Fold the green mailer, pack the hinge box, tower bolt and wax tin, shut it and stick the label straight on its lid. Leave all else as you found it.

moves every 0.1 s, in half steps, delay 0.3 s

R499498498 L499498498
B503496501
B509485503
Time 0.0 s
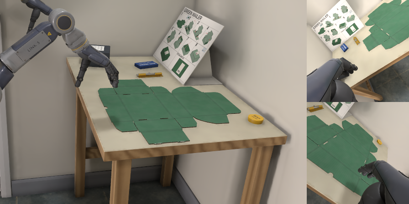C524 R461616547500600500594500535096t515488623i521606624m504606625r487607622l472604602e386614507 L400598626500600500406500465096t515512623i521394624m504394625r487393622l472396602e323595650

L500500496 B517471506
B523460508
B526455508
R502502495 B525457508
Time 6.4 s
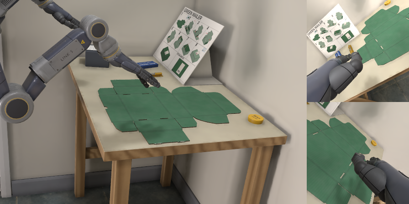C524 R488614538501600502590498543034t554590568i525626614m504653602r482645598l461625584e415612490 L421598609500600500408500461040t554409568i526360601m504347602r482355597l462377585e344595631

R539486571507484495500t499500500i500505496e566458489 Li501496495
R545492558506488498500i500505496e568452481 Lt499500500i501496495
R552500539504492499500i500505496e568444475 L499498498i501496495
R561506517500496500500t499499500i501505496e565438470 Li500496495
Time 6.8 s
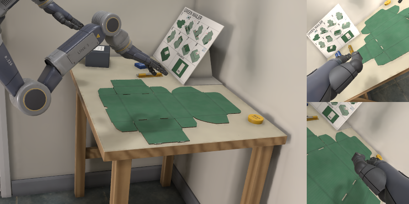C524 R497611556504600507583493555036t553590567i525629611m504653602r482645598l461625583e428605488 L421598609500600500408500461041t557409569i526358599m504347602r482355597l462377585e344595631

R568512492498502501500i501505495e558438466 Li500496495
R571512474497508499500t499499499i501505495e551438465 Lt501500500
R572510458497512499500t499500499i500505495e540442465 Lt502500501i500499499
R566506450497514499500t499500499e531450470
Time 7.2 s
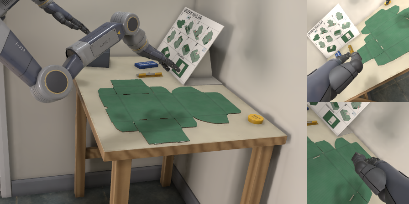C524 R509613559503600506582494557039t552590567i526634607m504653602r482645598l461625583e442591482 L421598609500600500408500461043t555409568i527355596m504347602r482355597l462377585e344595631

R554504452499514498500i500505495e523462476 Lt499500500
R537500464499510498500t504501501i501504495e515472483 Lt498500499
R517498478499506498500i501504495e508484493
R505498491i501504495
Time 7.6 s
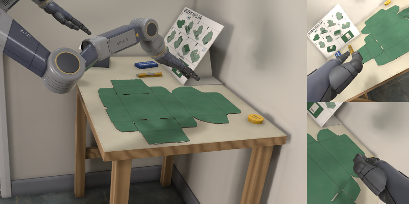C524 R524615549504600503587495548041t551590566i526637604m504653602r482645598l461625583e449580475 L421598609500600500408500461043t557409569i527354594m504347602r482355597l462377585e344595631

Lt501500500
Rt501500501 Lt502500501
Rt502500501i500504495
Ri500504495 Lt499500500
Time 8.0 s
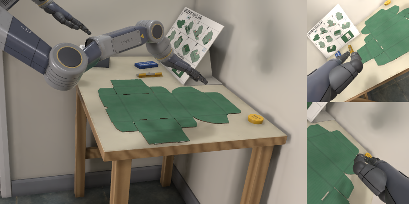C524 R527615546505600503589495546040t555591568i526639602m504653602r482645598l461625583e450578474 L421598609500600500408500461043t555409568i527354594m504347602r482355597l462377585e344595631

Rt499500500i500504495
Ri501504495 L513502499500502500500
Ri501504495 L530506501
L560510504501506497500t501500500
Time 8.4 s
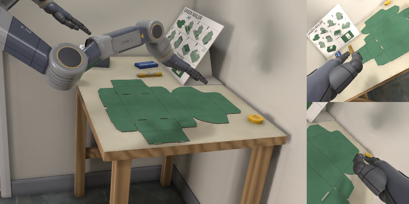C524 R527615546505600503589495546041t557591569i526640601m504653602r482645598l461625583e450578474 L421598609500600500408500461043t555409568i527354594m504347602r482355597l462377585e344595631

Rt501500500i500504495 L588516506501508497500t503500500
Rt502500500i500504495 L602520507501510497500e561480508
Ri500504495 L608520506501510497500t499500500e563476507
Rt499500500 L609520508500510496500e566476499
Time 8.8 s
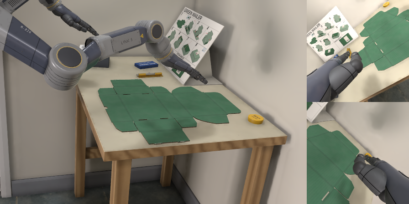C524 R527615547505600503589495546042t555591568i527642599m504653602r482645598l461625583e450578474 L434601610500600500406500465043t556409568i527354594m504347602r482355597l462377585e352593631

L609520508500510496500e566476493
L608520506500510496500e570476487
L609520508502510495500t501500500e569474485
Rt501500500 L609520508502510495500t503500500e572470480
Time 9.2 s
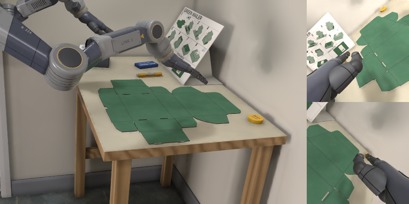C524 R527615547505600503589495546043t555591568i527646595m504653602r482645598l461625583e450579474 L462606612501600500404501474043t555409568i527354594m504347602r482355597l462377585e366587632

R497498499t502500500 L609518508500510496500e575466472
L609518508500510496500t499500500e577464465
Rt499500500 L606518507502510495500e579462455
L587514506502508495500e566466454
